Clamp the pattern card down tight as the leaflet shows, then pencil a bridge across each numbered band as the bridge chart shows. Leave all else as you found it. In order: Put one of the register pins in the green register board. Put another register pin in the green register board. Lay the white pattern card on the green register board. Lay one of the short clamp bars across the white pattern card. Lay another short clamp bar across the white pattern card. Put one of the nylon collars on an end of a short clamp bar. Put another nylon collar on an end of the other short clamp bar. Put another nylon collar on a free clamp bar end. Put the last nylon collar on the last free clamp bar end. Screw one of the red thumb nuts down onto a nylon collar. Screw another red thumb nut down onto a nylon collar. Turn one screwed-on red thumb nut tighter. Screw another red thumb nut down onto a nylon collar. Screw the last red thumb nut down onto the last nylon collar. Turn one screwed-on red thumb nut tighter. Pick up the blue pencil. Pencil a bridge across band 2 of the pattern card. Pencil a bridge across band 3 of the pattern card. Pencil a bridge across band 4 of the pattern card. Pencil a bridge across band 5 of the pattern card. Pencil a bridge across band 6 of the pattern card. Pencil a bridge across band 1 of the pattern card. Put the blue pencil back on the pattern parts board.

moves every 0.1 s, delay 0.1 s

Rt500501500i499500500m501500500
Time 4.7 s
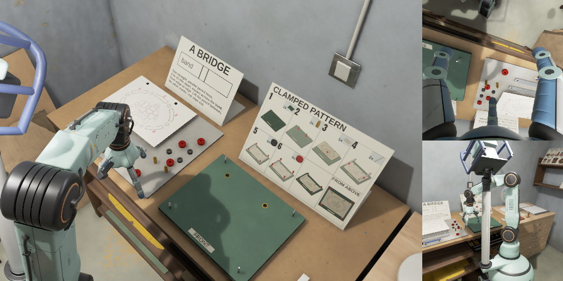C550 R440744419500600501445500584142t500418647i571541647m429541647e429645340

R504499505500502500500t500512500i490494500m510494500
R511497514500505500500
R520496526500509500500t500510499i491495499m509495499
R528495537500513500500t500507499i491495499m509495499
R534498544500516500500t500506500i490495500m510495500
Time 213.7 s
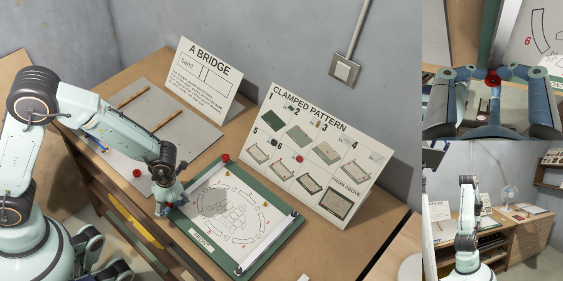C550 R470775410501600501534500406020t500482631i517504631m490516631e405654409

R498499501500521500500t500514490i479499487m510476485
R497499501500516500500i480502488m509474485
R497499501500514500500
R497499501500514500500i479504488m509472484
R498499500500514499500i478505487
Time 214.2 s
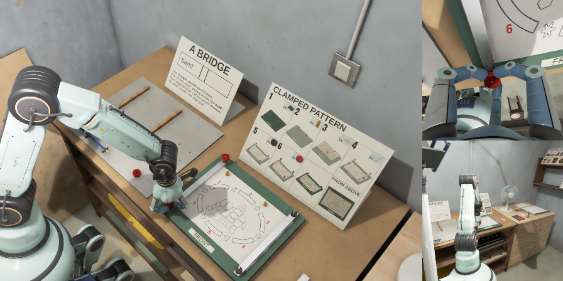C550 R470775410501600500499500400019t500483630i517501631m488514632e405654409

R500500500500499500500i477506487m511474483
Ri476508487
hold
Ri477509487m512474482
hold
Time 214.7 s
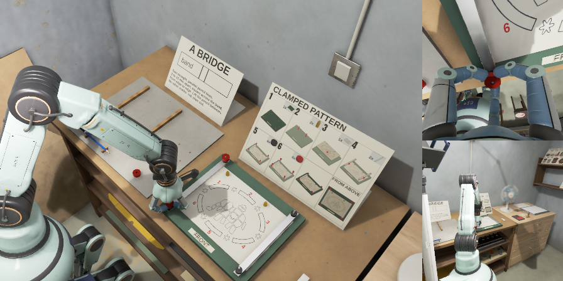C550 R470775410501600500498500400019t500483630i516502630m486513632e406654409

Rt500511493i480505489m514478484
Rt500505497i491502496m507491494
Rt500499500i500499500m501500500
Rt500497500i502501500m498501500
Rt500495500i503502500m496501500
Rt500494501i505506501m494500500
Rt500496501i505507501m494498500
Ri501509501
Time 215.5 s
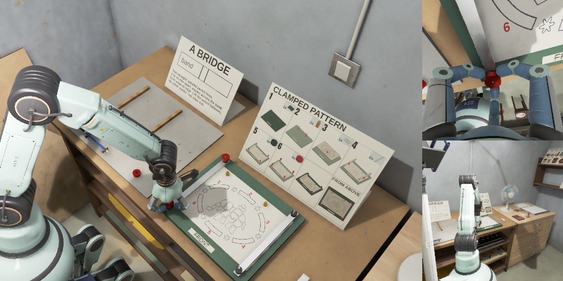C550 R470775410501600500497500400032t500476632i523506632m481514632e405654409

Rt500500501i499506501
hold
Rm500499500
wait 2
R500492500500492500500t500497500i502502500m497501500
R500483501500483500500
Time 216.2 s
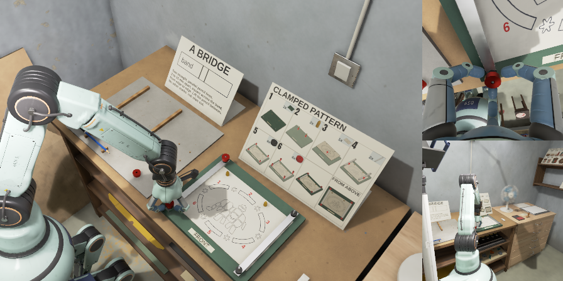C550 R470774410501600500498500400033t500476633i522512633m479512632e405653409

R499478506500474500500i502501500
R498478515500466500500
R498484528500461500500
R498491540500458500500
R498496546500456500500
